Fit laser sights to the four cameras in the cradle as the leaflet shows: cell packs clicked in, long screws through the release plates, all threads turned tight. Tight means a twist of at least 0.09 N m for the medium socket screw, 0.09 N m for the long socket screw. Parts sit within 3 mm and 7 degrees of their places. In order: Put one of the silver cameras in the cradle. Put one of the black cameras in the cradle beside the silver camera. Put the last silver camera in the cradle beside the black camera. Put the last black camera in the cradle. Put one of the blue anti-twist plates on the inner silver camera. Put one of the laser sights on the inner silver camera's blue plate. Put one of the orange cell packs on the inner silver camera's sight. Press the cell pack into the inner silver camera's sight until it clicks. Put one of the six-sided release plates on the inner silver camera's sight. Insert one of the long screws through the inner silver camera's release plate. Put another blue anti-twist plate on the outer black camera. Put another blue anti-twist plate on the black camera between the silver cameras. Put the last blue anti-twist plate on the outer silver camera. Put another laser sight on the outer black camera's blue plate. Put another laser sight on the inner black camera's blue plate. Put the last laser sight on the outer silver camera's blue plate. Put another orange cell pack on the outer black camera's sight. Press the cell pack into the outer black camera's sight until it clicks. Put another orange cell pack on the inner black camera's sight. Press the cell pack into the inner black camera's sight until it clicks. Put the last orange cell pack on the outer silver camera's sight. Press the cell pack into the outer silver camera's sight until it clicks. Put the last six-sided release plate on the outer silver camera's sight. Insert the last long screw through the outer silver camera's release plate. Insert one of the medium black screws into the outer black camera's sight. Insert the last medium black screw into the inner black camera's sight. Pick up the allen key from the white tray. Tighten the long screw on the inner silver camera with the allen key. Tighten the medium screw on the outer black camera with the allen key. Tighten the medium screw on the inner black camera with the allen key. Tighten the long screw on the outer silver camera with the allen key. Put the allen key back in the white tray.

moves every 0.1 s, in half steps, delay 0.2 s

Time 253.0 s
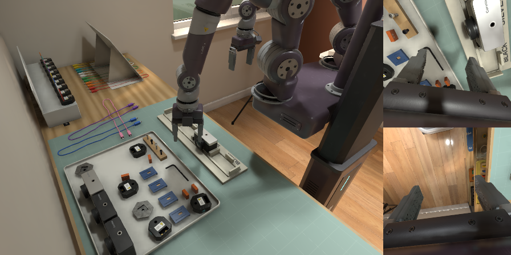C538 R553614501500600500418500442094e601507488 L497639410500600499600500498072e526518415

L431498428494586499500
L431498428494586499500
L431498428494588499500
L431498428494586499500
L431498428492586499500
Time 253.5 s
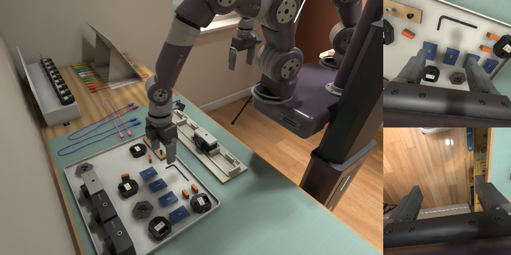C538 R553614501500600500418500442094e601507488 L476638389499600496560497420072e516524405

L431498428492588497500
L431498428492586497500
L431498428492586497500
L433498430492586497500
L438498435492580497500
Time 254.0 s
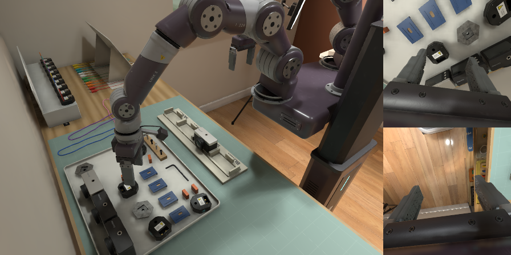C538 R553614501500600500418500442094e601507488 L456638369497600493481492402072e507534395

L443500440492572497500
L450506449492560497500
L461514460494546497500
L477524475496526499500
L489528488498510502500
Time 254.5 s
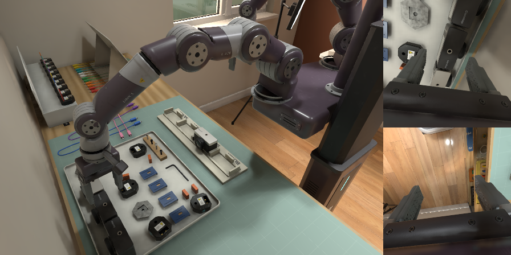C538 R553614501500600501418500442094e602507488 L440639354496599490424490436072e499550387

L497518496
hold
L502498500
hold
L502500502
L500514502
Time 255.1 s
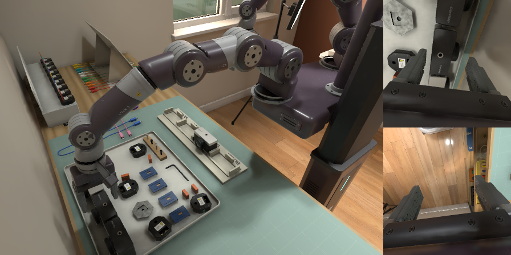C538 R553614501500600501418500442094e602507488 L437644351495599489419490442072e497559385

L498528502500502500500
L500534502
L502534500
L502530500
L502524500
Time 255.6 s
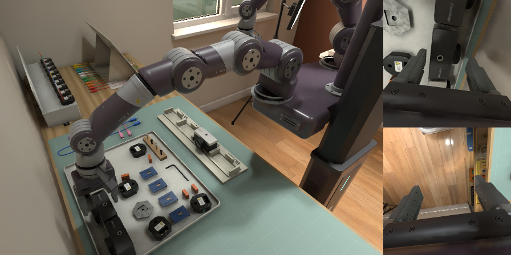C538 R553614501500600501418500442094e601507488 L436649351495599490419490443072e496564385

L502512500
L502502500500500500460
L502498500500500500460
L504498501500500500460
L504498501500500502490
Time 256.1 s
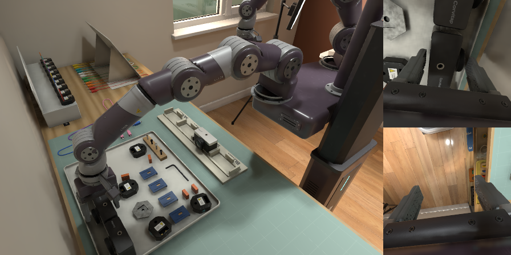C538 R553614501500600501418500442094e602507488 L436655351495599490419490443060e495569385

L504498501500500502490
L504498501500500500490
L504494501
L504474503
L505448505
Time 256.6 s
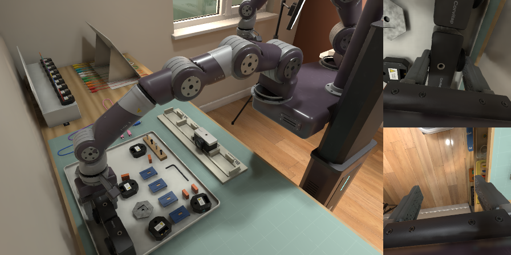C538 R553614501500600501418500442094e601507488 L436655351495599490419490443058e496569385

L513426510
L518416517
L528424534
L537446553
L547468573
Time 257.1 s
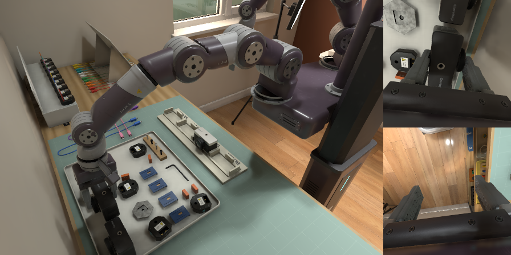C538 R553614501500600501418500442094e602507488 L438642353494599489419489443058e498554387

L555484588
L561490599
L565492605
L564492607502502498500
L564492607
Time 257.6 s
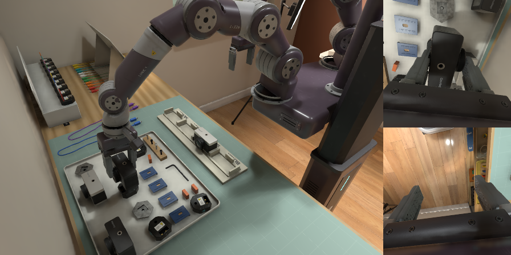C538 R553614501500600501418500442094e601507488 L451634374494599489419489443058e505533399

L565494605
L567494606
L567494606
L565494606
L566492608
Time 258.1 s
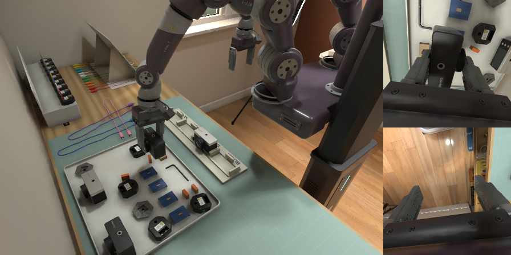C538 R553614501500600501418500442094e601507488 L469633403494599489418489443058e515521415

L567492606
L561494601502502500500
L558496595
L552502580
L542512566
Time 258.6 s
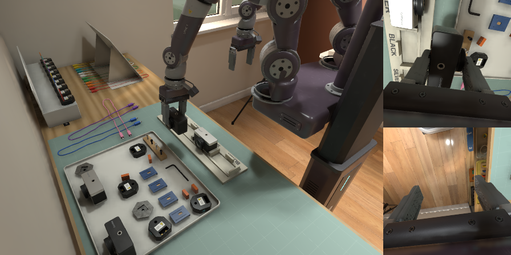C538 R553614501500600501418500442094e601507488 L486632432493599489418488444058e525516430

L530532544
L519546527
L508544513
L506534503
L504516501
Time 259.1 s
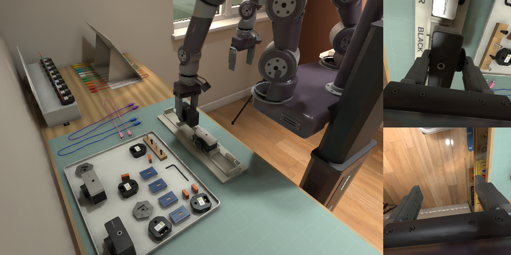C538 R553614501500600501418500442094e601507487 L496639447494599489418489444058e527520440

hold
hold
hold
L504502499500500498500
L504510499
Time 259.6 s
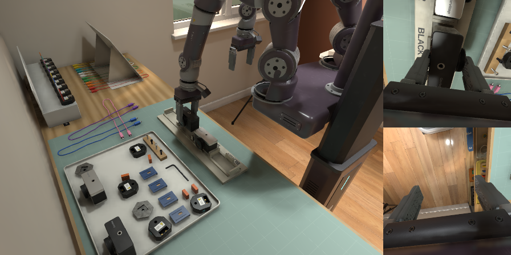C538 R553614501500600501418500442094e601507488 L496644448494599490418489444058e524523441

L504512501
L504514501
L504518499
L502520500
L504518501
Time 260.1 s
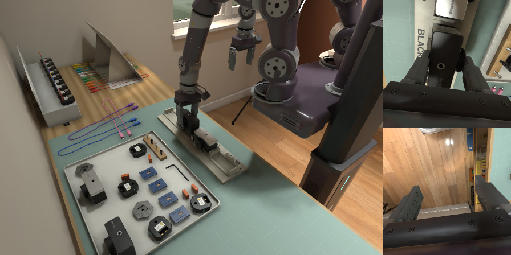C538 R553614501500600501418500442094e601507488 L496648448495599490418490444058e522526442

L502512500
L502506498
L502504498
hold
L502498500
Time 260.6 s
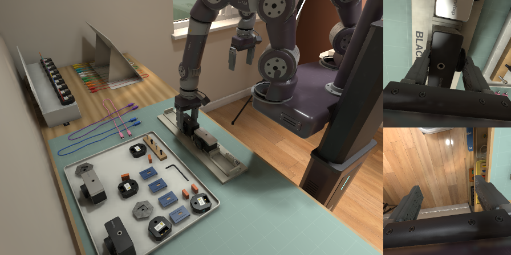C538 R553614501500600501418500442094e601507488 L496653448495599490418490444058e520530443

hold
hold
L502500500500500500511
hold
hold
hold
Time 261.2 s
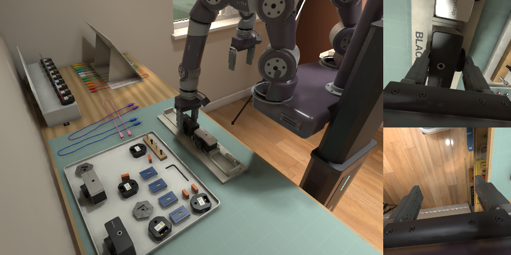C538 R553614501500600501418500442094e601507488 L496653447495599490418491444058e520530443

hold
hold
L504484499
L504462499
L499444496
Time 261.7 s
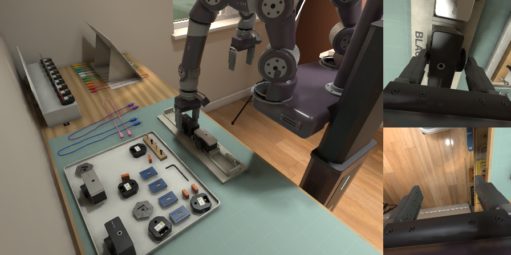C538 R553614501500600500418500442094e601507488 L496653448495599490418490444069e520531443

L491434489
L479442475500500502500
L463464459502500502500
L445482442502500502503
L431494428501500504500
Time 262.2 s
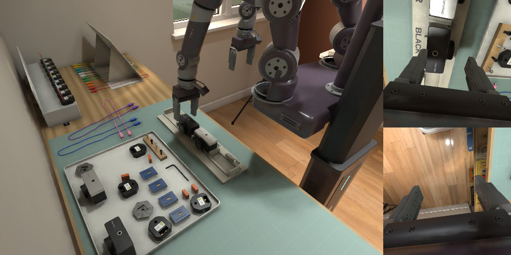C538 R553614501500600500418500442094e601507488 L494640445494599490418490444069e524520439

L422498417501498504500
L419498412501498504500
L419498412503500506500
L419498412503500506500
L417496410501498506500
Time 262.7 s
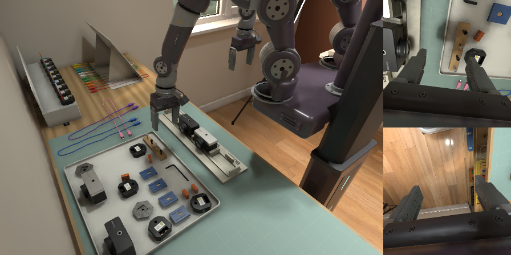C538 R553614501500600500418500442094e601507488 L474638425492599493418490443072e515521426

L415498410501498506500
L415498410501500506500
L417498410501500506500
L417498410503498506500
L419498412
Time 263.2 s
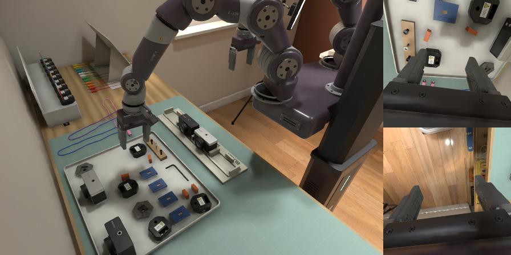C538 R553614501500600500418500442094e601507488 L451638402488599497419489443072e505530411

L424500419501500506500
L433500430501500506500
L445502442501500504500
L458510454501498504500
L472520470
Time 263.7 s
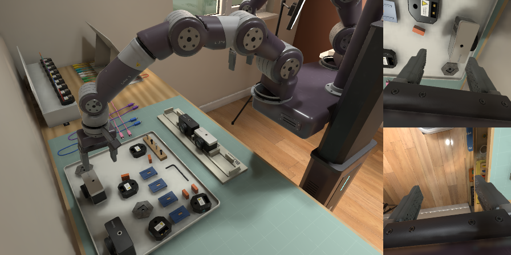C538 R553614501500600501418500442094e601507488 L429638379485599500420488442072e495548398

L486528484
L495524495
hold
hold
L504498501
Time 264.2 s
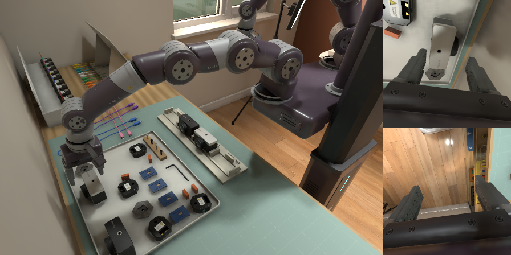C538 R553614501500600501418500442094e602507488 L421643372484599501420487441072e492562394

hold
hold
L504514501500500502500
L504532501502500502500
L504536501
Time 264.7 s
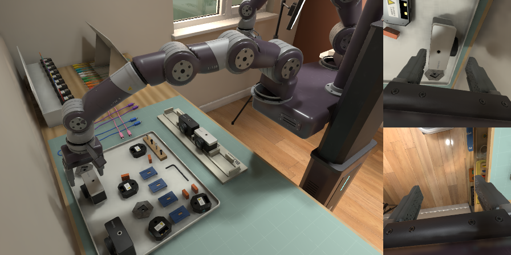C538 R553614501500600501418500442094e601507488 L421644372483599500420487441072e492562394

L502534500
L502532500
L504526501
L504512501
L504502501500500502460
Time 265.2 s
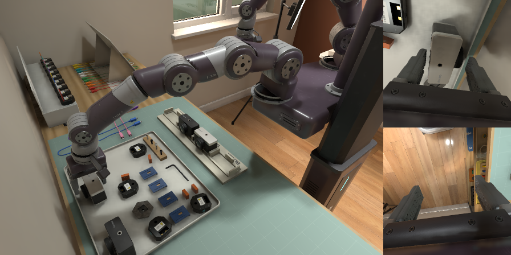C538 R553614501500600501418500442094e601507488 L421654372483599501420487441072e491570393

L502498500500500500460
L504496501500500500460
L502498500500500500490
L502498500500500500490
L502498500500500502490
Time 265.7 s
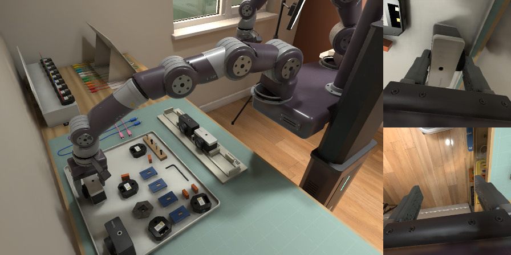C538 R553614501500600501418500442094e601507488 L421655372483598501420487441058e491571393

L504494501
L504474503
L507450509500500500500
L519444527
L532452549
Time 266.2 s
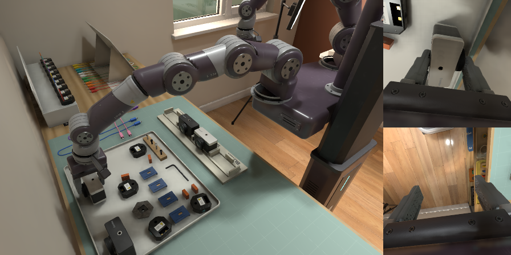C538 R553614501500600501418500442094e601507488 L421652373482598501420486441058e492569393

L545464573
L557474590
L563478601500502498500
L566478608
L568480610
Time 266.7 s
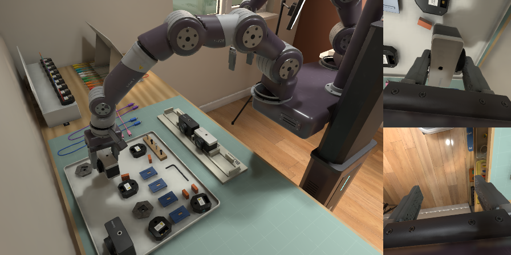C538 R553614501500600501418500442094e601507488 L432643391482598501421486441058e496546402

L568480610
L568478612
L566478610
L568480610
L568480610502502500500
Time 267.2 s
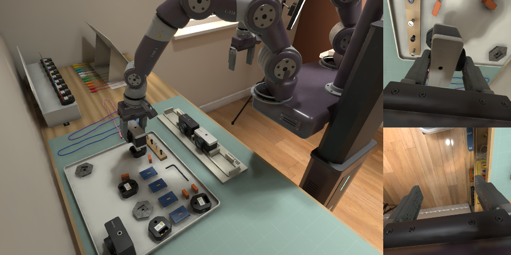C538 R553614501500600501418500442094e601507488 L450638421482598500420486441058e505530419

L566480610
L566480610500502498500
L565480606
L559482599
L553492588
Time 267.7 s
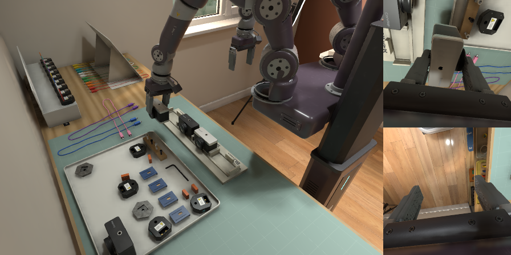C538 R553614501500600501418500442094e601507488 L469634451482598500420485442058e516521436

L545504571
L532528549
L518548529
L508548513
L503536504
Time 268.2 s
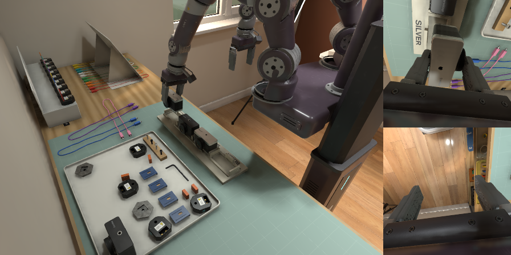C538 R553614501500600501418500442094e601507487 L480637469483598500419486443058e523521447

L502516500
L504502499
hold
hold
L504500501504502499500
